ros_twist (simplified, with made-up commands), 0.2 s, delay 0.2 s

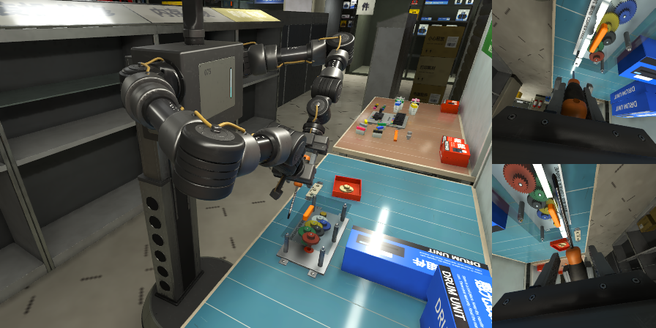R 431 -36 209, 0 71 -71, -100 0 0, 55. L 431 -11 231, 0 -65 -76, 100 0 0, 32. Base. Camera 622 -814 661, -38 81 -45, 90 44 2

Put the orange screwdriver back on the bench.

right_twist: {linear: {x: 0.001, y: 0.000, z: -0.002}, angular: {x: 0.04, y: -0.01, z: 0.00}}
right_gripper: {position: 0.015}
left_twist: {linear: {x: 0.000, y: 0.000, z: 0.000}, angular: {x: 0.00, y: 0.00, z: 0.00}}
left_gripper: {position: 0.001}
cmd_vel: {linear: {x: 0.000, y: 0.000}, angular: {z: 0.00}}
